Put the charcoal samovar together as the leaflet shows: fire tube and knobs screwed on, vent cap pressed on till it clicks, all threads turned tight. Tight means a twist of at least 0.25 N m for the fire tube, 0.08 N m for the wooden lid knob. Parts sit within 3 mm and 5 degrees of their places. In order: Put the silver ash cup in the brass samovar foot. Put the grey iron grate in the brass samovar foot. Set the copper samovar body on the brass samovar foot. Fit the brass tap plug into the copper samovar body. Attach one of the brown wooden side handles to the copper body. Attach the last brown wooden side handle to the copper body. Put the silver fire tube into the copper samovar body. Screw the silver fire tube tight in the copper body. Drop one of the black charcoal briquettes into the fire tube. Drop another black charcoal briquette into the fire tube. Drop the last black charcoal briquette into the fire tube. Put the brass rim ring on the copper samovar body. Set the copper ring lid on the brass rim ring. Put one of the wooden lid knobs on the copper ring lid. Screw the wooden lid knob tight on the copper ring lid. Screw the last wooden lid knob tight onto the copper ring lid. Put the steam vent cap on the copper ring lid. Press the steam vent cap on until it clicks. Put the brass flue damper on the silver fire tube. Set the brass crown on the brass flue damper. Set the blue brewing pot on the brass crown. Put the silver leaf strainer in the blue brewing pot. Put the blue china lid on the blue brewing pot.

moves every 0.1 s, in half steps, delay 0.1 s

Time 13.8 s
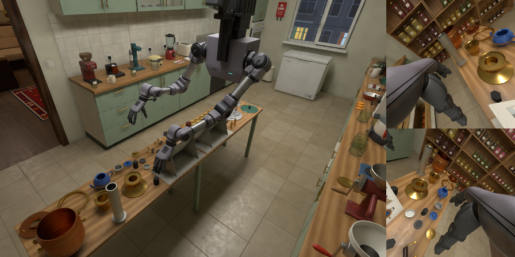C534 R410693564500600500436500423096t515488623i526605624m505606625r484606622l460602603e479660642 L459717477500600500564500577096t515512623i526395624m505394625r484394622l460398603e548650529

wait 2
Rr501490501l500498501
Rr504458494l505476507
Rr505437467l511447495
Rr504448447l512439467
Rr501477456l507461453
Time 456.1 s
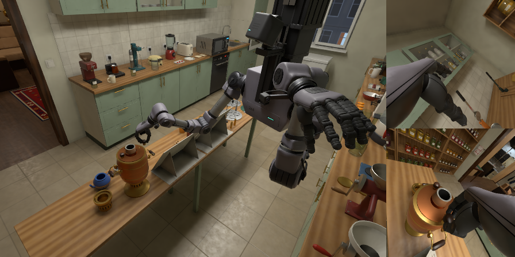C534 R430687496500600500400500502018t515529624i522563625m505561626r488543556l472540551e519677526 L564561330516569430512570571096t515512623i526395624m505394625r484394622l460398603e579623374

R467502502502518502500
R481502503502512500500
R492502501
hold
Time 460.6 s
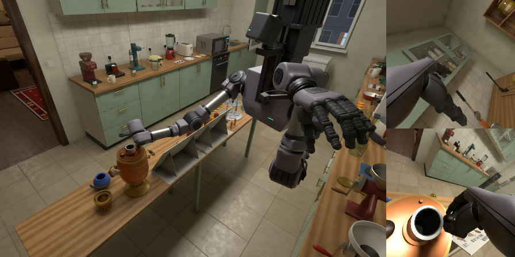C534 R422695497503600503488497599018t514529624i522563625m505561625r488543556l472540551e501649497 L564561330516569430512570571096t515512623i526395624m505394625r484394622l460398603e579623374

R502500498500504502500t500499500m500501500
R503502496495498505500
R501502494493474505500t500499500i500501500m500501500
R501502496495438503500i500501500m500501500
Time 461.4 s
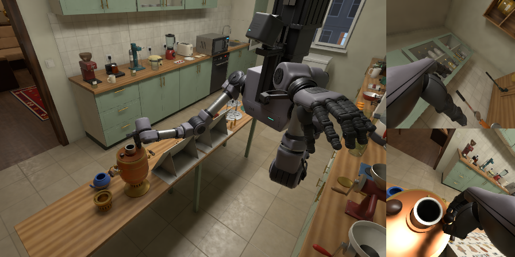C534 R423695495501600500438501578028t514525624i522569625m505567626r488543556l472540551e513668507 L564561330516569430512569571096t515512623i526395624m505394625r484394622l460398603e579623374

R502500502500408502500t501505500i500496500r501497511l501497509
R502500502500410500500i500495500
R502500500500434500500t500505500i500495500l500499506
R500500498498472500500t500504500i500501500r500500502
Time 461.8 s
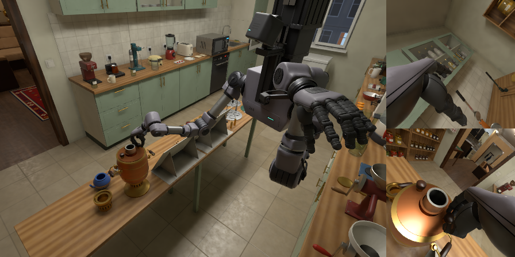C534 R423695496500600501403500523023t515529624i522566626m505567625r489540565l473537559e517676521 L564561331516569430512569571096t515512623i526395624m505394625r484394622l460398603e579623374

R500502498498520500500t500502499i500497499m500499500
R498500500498562500500t500506498i500495498m500497499r500500498l500500499
R498500500500586500500t501510497i499492498m500495498r500500497l500500497
R498500500500592500500t502512496i499492498m500494498r500500497
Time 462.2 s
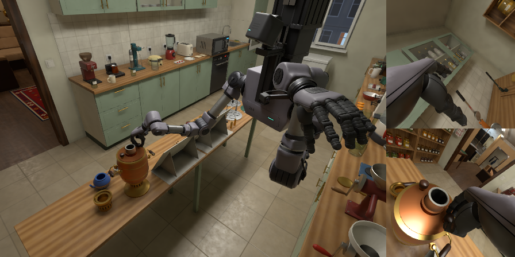C534 R423695496500600499410501545020t515530624i522566625m505566625r489540565l473537559e515673513 L564561330516569430512570571096t515512623i526395624m505394625r484394622l460398603e579623374

R498500500500594500500r500500497
R498498500502594500500t502512497i499492498r500500497l500500498
R498498500502596500500m500496499r500500497l500500498
R496498499502594498500i499493498l500500498
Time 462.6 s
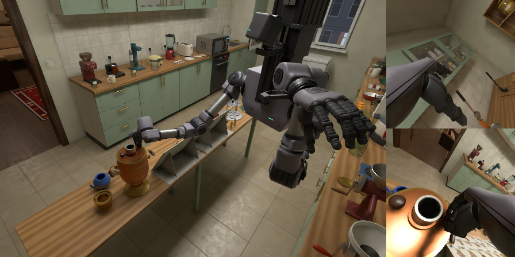C534 R422695496500600499460501592019t515531624i522565625m505564624r489540561l473538556e506659501 L564561330516569430512570571096t515512623i526395624m505394625r484394622l460398603e579623374

R498498500502570498500t501506498i500497499m500498499l500500499
Rt501500500i500501500m500500499r500500502l500500501
R502500500500482500500t501499500m500500499r500500502l500500502
R502500500500438500500m500501500
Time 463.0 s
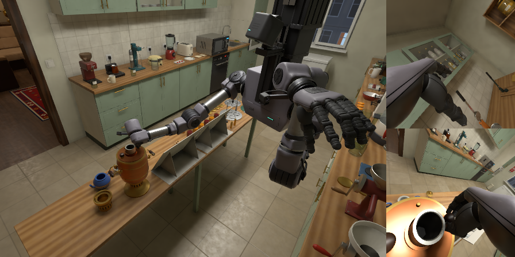C534 R422695496500600500496500600021t514530624i522566625m505565624r489540561l473537555e501651498 L564561330516569430512570571096t515512623i526395624m505394625r484394622l460398603e579623374

R504502501500416500500t500499500i500501500
R504500501500408500500t500498500i500502500m500502501
R502500500500410500500m500502500
R502500500500410500500m500501501r500500502l500500502
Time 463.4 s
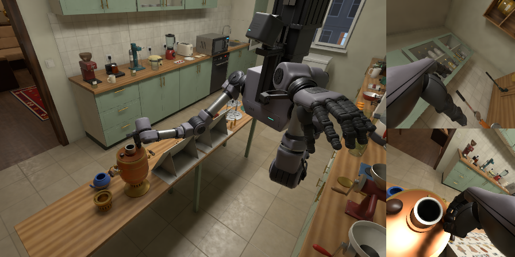C534 R423695496500600500438500578024t515529624i522568625m505567625r489540562l473538556e513668507 L564561330516569430512569571096t515512623i526395624m505394625r484394622l460398603e579623374

R502500500500408502500t500503500i500496500m500497500r500500504l500500503
R500500502498408502500i500495500
R500500500498434500500t500504500m500495500
R500500500t500498500i500501500m500495500
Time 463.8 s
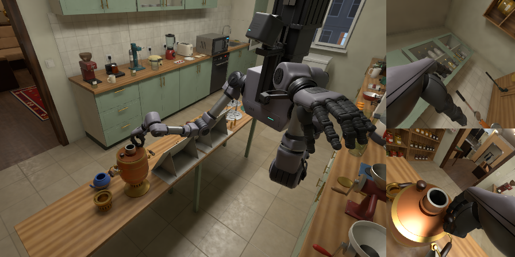C534 R423695496500600500403500523021t515529624i522566626m505565625r489540566l473537559e517676521 L564561331516569430512569571096t515512623i526395624m505394625r484394622l460398603e579623374

R500502498498520500500t500503499i500497499m500499499
R500502498498562500500t501509497i500495498m500498498r500500497l500500498
R498502498500584500500t501512497i499494498m500498498
R498500498502592500500m500496498r500500497l500500497
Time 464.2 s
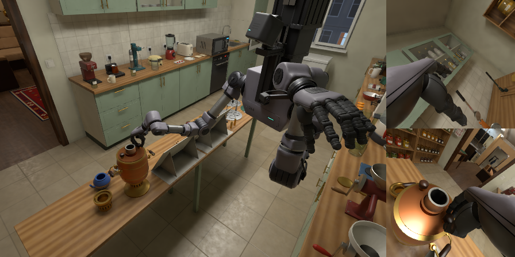C534 R423695496500600499410500545020t514530624i522565625m505564625r489540564l473538558e516673513 L564561330516569430512570571096t515512623i526395624m505394625r484394622l460398603e579623374

R498500500502596500500t502512497i499494499r500500497
R498500500500596500500t503512497i499493499m500495499l500500498
R498500500500592500500r500500497l500500498
R496500501500592498500r500501497l500500498
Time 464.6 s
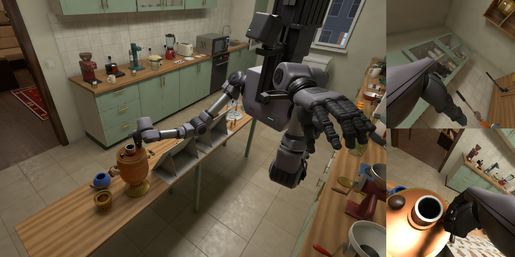C534 R423695496500600499460501592019t514531624i522565625m505564625r489540561l473538556e506659501 L564561330516569430512570571096t515512623i526395624m505394625r484394622l460398603e579623374

R498500502502570498500t503513496l500501498
R500498502502532500500r500501497l500501498
hold
R500500500500502500500t502510497i500494498m500496498r500501498l500501498
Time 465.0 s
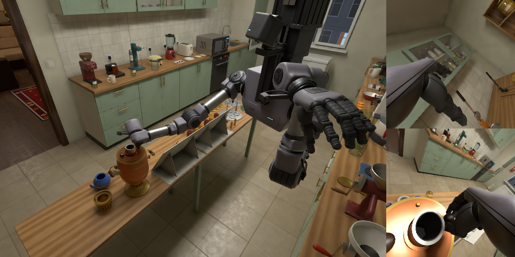C534 R422695496500600500499500600018t515531624i522565626m505564625r488542557l473538553e500648497 L564561330516569430512570571096t515512623i526395624m505394625r484394622l460398603e579623374

Rt501508498i500495498m500498499
Rr500501499
Rt501504499i500498499m500499499
R500500500500498500500t501500500i500500501m500499500r500499501l500499501
R500500500500474500500t500499500m500500501r500499501
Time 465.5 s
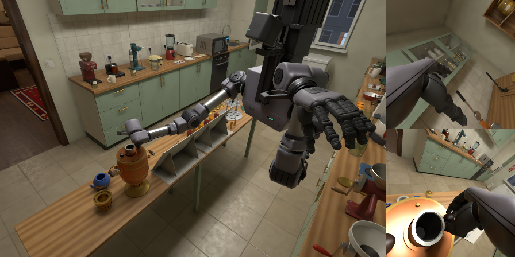C534 R422695496500600500499500600019t515531624i522565625m505564625r488543556l472539551e500648497 L564561330516569430512570571096t515512623i526395624m505394625r484394622l460398603e579623374

R500500500500438500500i500501500m500501500
R502502500500416500500t500499500
R502502498500408500500t500498500i500502500m500501500
R502500500500406500500t500497500i500503500m500503500
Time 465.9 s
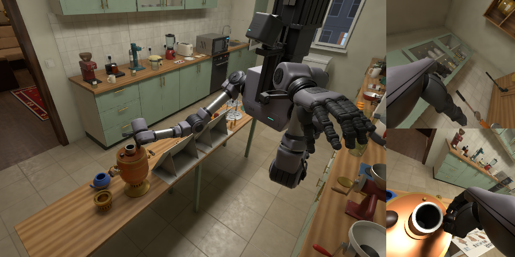C534 R422695496500600500453500589023t515529624i522567626m505566625r488542557l473538552e510665504 L564561330516569430512569571096t515512623i526395624m505394625r484394622l460398603e579623374

R502500500500406500500t500499501i500499500m500501500r500499502l500500502
R502500500500408502500t500503501i499494500r500498510l500499507
R502500500500408502500t500504500
R502500500500434500500t500501499i500498499
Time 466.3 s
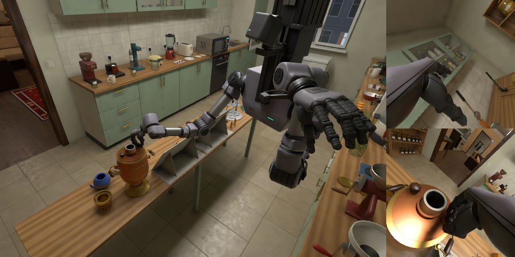C534 R423695496500600500407500537023t515529625i522566626m505567625r489540562l473537557e517675518 L564561330516569430512569571096t515512623i526395624m505394625r484394622l460398603e579623374

Rt500505498i500497498m500498499r500501501l500500501
R500502500498518500500t501510497i500494497m500495498r500500497l500500498
R500500500498562500500t501514496i499492498m500494498
R498500500500586500500r500500497l500500497
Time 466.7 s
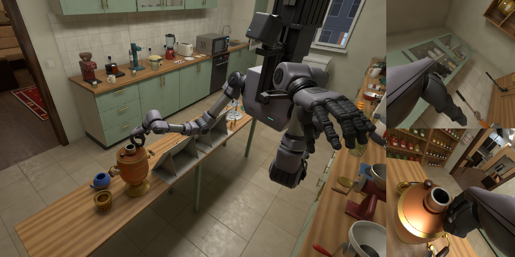C534 R423695496500600500405500530019t515531624i522565625m505565624r489540564l473537558e517674517 L564561331516569430512569571096t515512623i526395624m505394625r484394622l460398603e579623374

R498500498500592500500t502512497r500500497
R498500500500594500500r500500497l500500498
R498500500502594498500r500500497l500500498
R498500500502594498500r500501497l500500498
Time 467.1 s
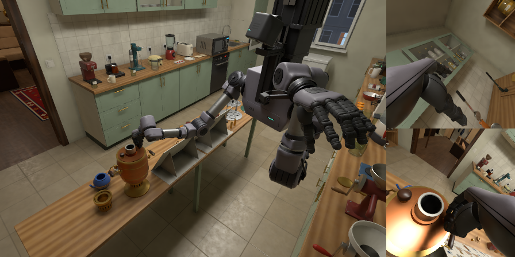C534 R422695496500600499445501584019t514531624i522564625m505565624r489540561l473537555e509663503 L564561330516569430512570571096t515512623i526395624m505394625r484394622l460398603e579623374

R498500500500594500500t502511497l500500498
R500500500500570500500t501505499i500497499m500498499r500500499l500500499
Rt500499500i500499500m500499500r500499502l500500501
R502500500500482498500i500501500m500501500
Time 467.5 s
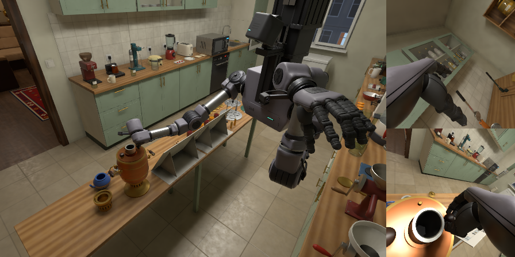C534 R422695496499600499496501600019t514531624i522565625m505565624r488541558l473537553e501650497 L564561330516569430512570571096t515512623i526395624m505394625r484394622l460398603e579623374

R502500500500438500500t500499500i500501500
R502502500500414500500i500501500m500501500
R504502501502410500500t500499500i500502500m500502500
R502500500500410500500t500498500i500502500
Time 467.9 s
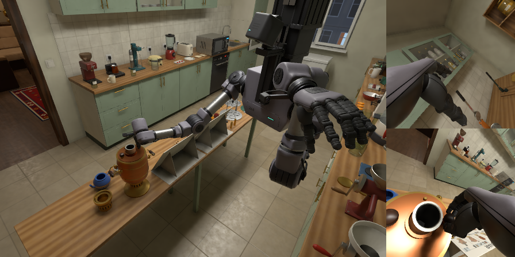C534 R422695496500600500453501588023t514529624i522567626m505566624r489540560l473537555e510665504 L564561330516569430512569571096t515512623i526395624m505394625r484394622l460398603e579623374

R502500500500408500500t501499501i500499500m500501501r500500502l500500502
R502500502500406502500t501503501i499495500m500497501r500500506l500500505
R502500500500408502500t501504501
R502500500498434500500t500505500i500499500m500495500
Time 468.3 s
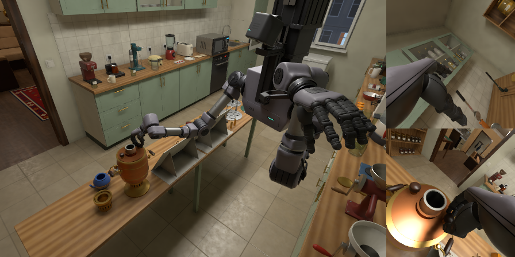C534 R423695496500600500411500545024t515528625i522567626m505567625r489540563l473537557e516673514 L564561330516569430512569571096t515512623i526395624m505394625r484394622l460398603e579623374

R500500500498474500500t500504499i500497499m500499499
R498500500498518500500t500509497i499493498m500497498r500501498l500500499
R498500498498562500500t501512496i499492498m500497498r500500497l500500497
R498500498500586500500
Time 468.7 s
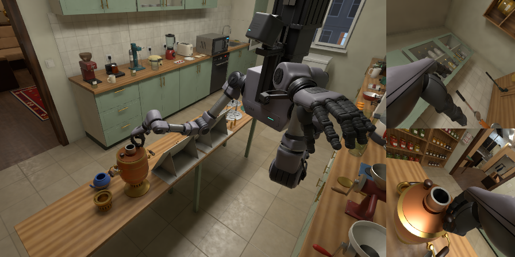C534 R423695496500600500404500529019t514530625i522565626m505564625r489540565l473537559e517674517 L564561331516569430512569571096t515512623i526395624m505394625r484394622l460398603e579623374

R498500498500594500500t502512497m500496499r500500497l500500497
R498500500500592500500t503513496i499492498m500495499r500500497l500500498
R496500499502594498500t503515495i499491497m500495498l500500498
R498500500502594498500r500500497l500500498
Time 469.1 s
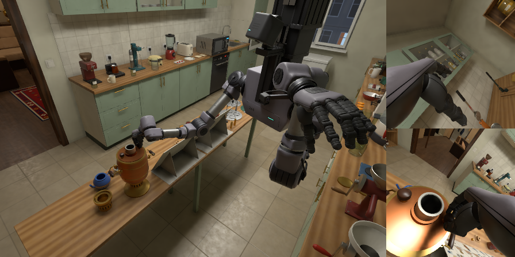C534 R423695496500600499438501578019t514531624i522565626m505564625r489540562l473537556e512667506 L564561330516569430512570571096t515512623i526395624m505394625r484394622l460398603e579623374

R498500502500594500500t503514496i499492498l500500498
R498498502500570500500t502507498i500496499m500498499r500500499l500500499
Rt501500500i500500501m500500501r500500502l500500501
R500498500502482500500t500499500i500501500r500500502
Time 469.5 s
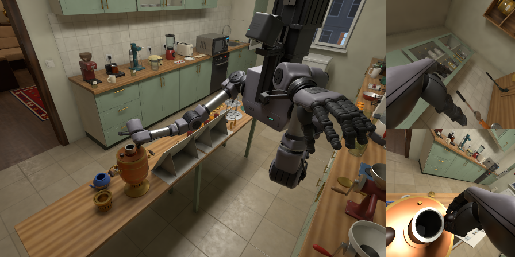C534 R422695496500600499498501600019t514531624i522565626m505564624r489540559l473537554e500648497 L564561330516569430512570571096t515512623i526395624m505394625r484394622l460398603e579623374

R502500500500438500500t500499500m500501500
R504502501500416498500t500499500i500501499
R502502500500408500500t500498500i500501500m500501499
R500500500500408502500t500496500i500504500m500504500
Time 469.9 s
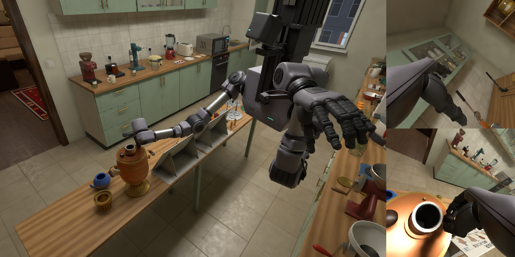C534 R422695496501600500454500589023t514529624i522567625m505565625r489540561l473537555e510665504 L564561330516569430512569571096t515512623i526395624m505394625r484394622l460398603e579623374

R502500500500406500500t501499500i500501500m500501500r500500502l500500502
R504500501500408500500t501505500i500495500m500501501r500500505l500500505
R502500500500406502500m500501501l500500504
R502502500500434502500i499494500m500501500
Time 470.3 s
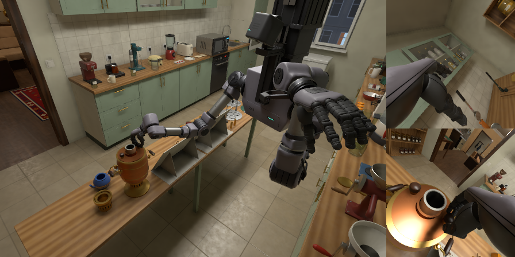C534 R423695496500600500407500537023t515529624i522567626m505568625r489540564l473537558e517675518 L564561330516569430512569571096t515512623i526395624m505394625r484394622l460398603e579623374

R500502500498472500500t500503499i500498499m500498499
R500502500498518498500t501508497i500495498m500495498r500500498l500501498
R500502500498562500500t501513496i499493497m500493498r500500497l500500497
R498500498500586500500
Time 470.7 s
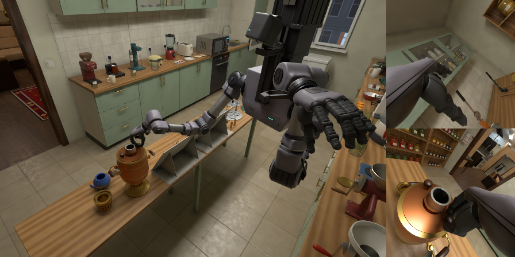C534 R423695496500600500404500529020t515531624i522566626m505566624r489540565l473538558e517675517 L564561331516569430512569571096t515512623i526395624m505394625r484394622l460398603e579623374

R498500498500594500500i499492498m500495499r500500497l500500498
R498500500500592500500r500500497l500500498
R498500500502594500500t503512496l500500498
R498500500502592498500r500500497l500500498
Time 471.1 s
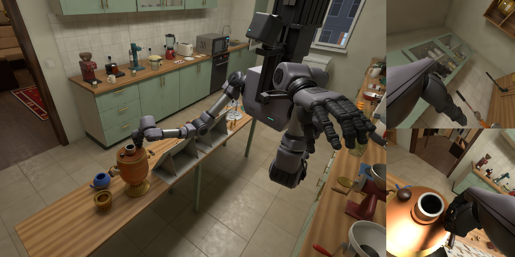C534 R422695496500600499446501584019t514531624i522565625m505565625r489540561l473538555e509663503 L564561330516569430512570571096t515512623i526395624m505394625r484394622l460398603e579623374

R498500502500592498500
R498500502500568500500r500501497l500501498
R500498502500530500500
hold
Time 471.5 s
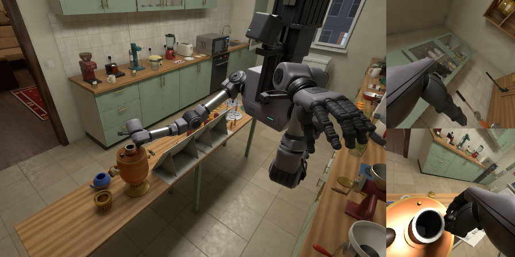C534 R422695496499600500499500600019t514531624i522565625m505565625r488541558l473538553e500648497 L564561330516569430512570571096t515512623i526395624m505394625r484394622l460398603e579623374

Rt502508498i500495498m500498499r500501498l500501498
hold
Rt501504499i500497499m500499499r500501500l500500499
R500500500500498500500t500501500i500500501m500499500r500499501l500499501
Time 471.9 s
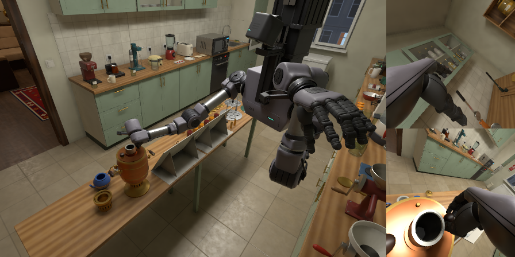C534 R422695496500600500499500600019t515531624i522565625m505565624r488542556l472539551e500648497 L564561330516569430512570571096t515512623i526395624m505394625r484394622l460398603e579623374

R500500500500474500500t500499500m500501500
R500500498500438500500i500501500
R504502499500414500500t500499500m500501500
R504502499500406500500t500499500i500502499m500502500
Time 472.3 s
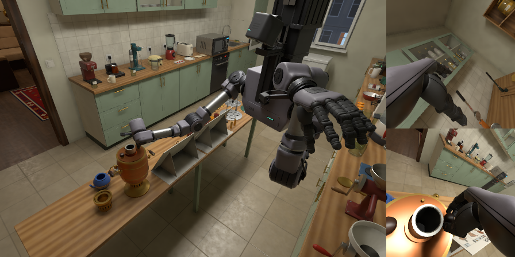C534 R422695496500600499461501592022t515530624i522567626m505566625r488541557l473538552e507661502 L564561330516569430512569571096t515512623i526395624m505394625r484394622l460398603e579623374

R502500500500408500500t500498500i500502500m500503500
R500500500500408502500i500499500m500501501r500500503l500500502
R502500500500408502500t500503501i500495500m500496501r500499509l500499507
R502502502500410500500i499494500l500499507
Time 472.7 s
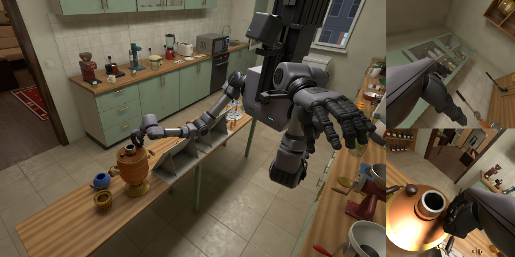C534 R423695496500600500411500546024t515528624i522567626m505567626r489540560l473538555e516673514 L564561330516569430512569571096t515512623i526395624m505394625r484394622l460398603e579623374

R500500500500432500500t500504500i500499500m500494500
R500500500498470500500i500498499m500499499
R500502498498518500500t501509497i500495498m500497498r500500499l500501499
R498500498498562500500t501513496i499492498m500495497r500500497l500500497
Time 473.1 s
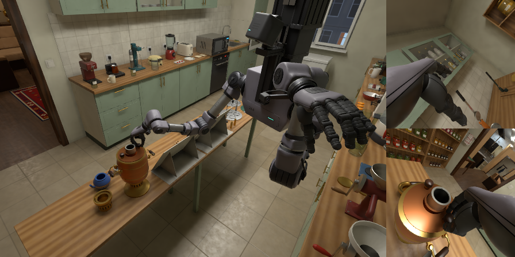C534 R423695496500600500403500523020t515530625i522566625m505564625r489540566l473537559e517675520 L564561331516569430512569571096t515512623i526395624m505394625r484394622l460398603e579623374

R498500498500586500500t501511497i500494499
R498500498500594500500t502511496i499494498r500500497l500500498
R498500500500594500500t503513496i499493498r500500497l500500498
R498500500502594500500m500495498l500500498
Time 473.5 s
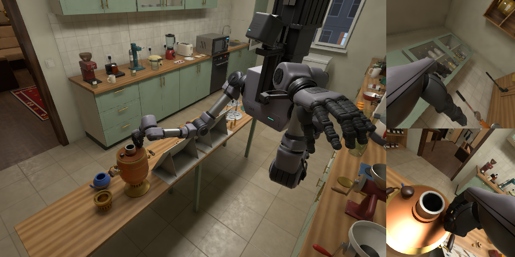C534 R423695496500600499438501579019t514531624i522565625m505564625r489540562l473538556e512667506 L564561330516569430512570571096t515512623i526395624m505394625r484394622l460398603e579623374

R498498500502592500500r500500497l500500498
R496498499500594498500l500500498
R498498500500570498500t501506498i500497499m500498499r500500499l500500499
R500498500502530500500t500499500i500499500m500499500r500500502l500500501
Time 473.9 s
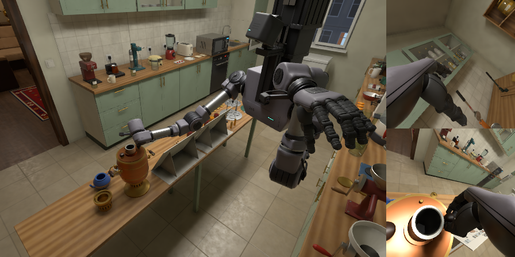C534 R422695496500600499496501600019t514531624i522565625m505564625r489540559l473538554e500649497 L564561331516569430512570571096t515512623i526395624m505394625r484394622l460398603e579623374

R502500500502482500500i500501500m500501500r500500502
R502500500500438500500t500499500
R502500500500416500500t500499500i500501500m500501500
R502500500500410500500t500498500i500501500m500501500
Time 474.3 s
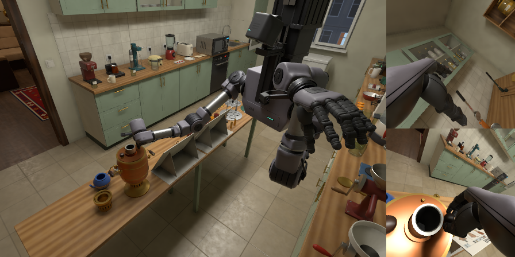C534 R422695496500600500461500592022t514529624i522567625m505565625r489540561l473538555e507661502 L564561330516569430512569571096t515512623i526395624m505394625r484394622l460398603e579623374

R502500500500408500500t500497500i500503500m500503500
R502502500500408500500t501500500i500500499m500501500r500500502l500500502
R502502500500408500500t501504500i500495500m500496500r500500505l500500505
R502500500500408500500i500496500m500496500l500500504
